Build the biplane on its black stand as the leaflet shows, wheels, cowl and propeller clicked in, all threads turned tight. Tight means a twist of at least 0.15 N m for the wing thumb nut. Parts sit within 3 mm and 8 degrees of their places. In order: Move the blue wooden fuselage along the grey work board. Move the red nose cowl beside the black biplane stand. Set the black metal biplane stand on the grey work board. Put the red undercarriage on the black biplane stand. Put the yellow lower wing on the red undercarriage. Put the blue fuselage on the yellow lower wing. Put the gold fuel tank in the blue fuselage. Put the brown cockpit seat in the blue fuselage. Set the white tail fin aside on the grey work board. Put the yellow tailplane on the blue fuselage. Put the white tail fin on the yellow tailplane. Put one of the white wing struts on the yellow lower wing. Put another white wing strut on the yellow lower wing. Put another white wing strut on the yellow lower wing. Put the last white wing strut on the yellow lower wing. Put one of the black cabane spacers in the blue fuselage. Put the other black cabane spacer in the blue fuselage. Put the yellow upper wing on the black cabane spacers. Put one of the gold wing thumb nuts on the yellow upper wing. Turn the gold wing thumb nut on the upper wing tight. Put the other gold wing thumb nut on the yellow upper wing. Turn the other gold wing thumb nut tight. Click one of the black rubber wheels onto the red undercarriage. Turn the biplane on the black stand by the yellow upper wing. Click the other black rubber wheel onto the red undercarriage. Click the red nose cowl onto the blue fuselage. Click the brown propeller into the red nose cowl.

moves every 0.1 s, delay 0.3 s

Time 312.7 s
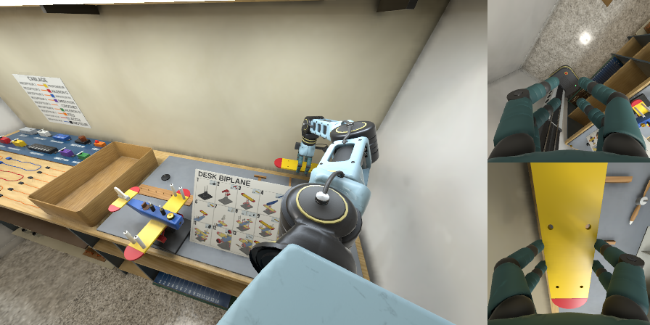C540 R572637407500600500474500403067t519459631i519543632m481543632r481459631e566557335 L388573188500600500461500592026t519521631i519479631m481479631r481521631e421548126 E440540

hold
R487497500500498501500
R471496502499496501500
R449494504498492503500
R434493506497489504500
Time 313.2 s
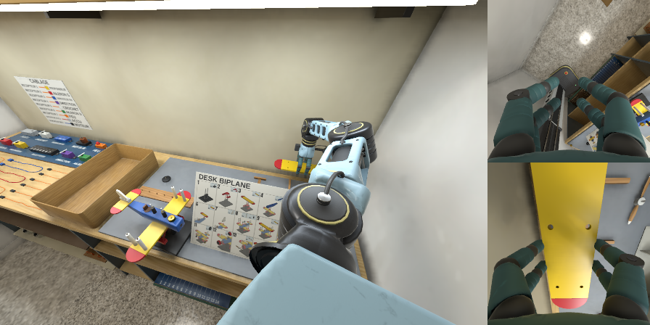C540 R571638407500600500474500403067t519459631i519543632m481543632r481459631e566558335 L388575188500600500461500592026t519521631i519479631m481479631r481521631e421549126 E440540

R424492507497487505500
R421492507497487505500
R421492506497487505500
R422492504498486505500
R422491499498486504500
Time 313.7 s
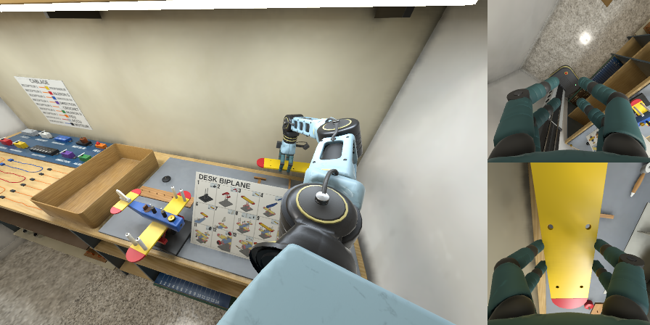C540 R543636410495600495490495401067t519459631i519543632m481543632r481459631e557558341 L388575188500600500461500592026t519521631i519479631m481479631r481521631e421549126 E440540

R422491494498486504500e463498512
R423490489498486504500e464496510
R423490486499485504500
R423489484499485504500
R423489483499485503500
